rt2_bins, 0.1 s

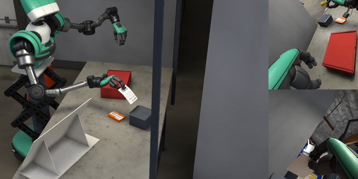R 688 -292 977, 86 -32 -40, 38 -14 92, 0, tips 15 41 124, 24 53 125, 7 54 125, -10 42 60, -22 41 54. L 548 186 1048, 0 -1 -100, -74 67 -1, 36, tips 15 -21 124, 23 -72 125, 6 -72 125, -10 -40 66, -21 -39 60. Base. Camera 1125 -2053 2071, -17 84 -52, 98 21 0

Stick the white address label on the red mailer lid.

0 128 128 128 128 128 128 255 128 128 128 128 128 128 128 128 128 128 128 128 128 128 128 128 128 128 128 128 128 160 128 128 128 128 128 128 128 128 128 128 128 128 128 128 128 128 128 128
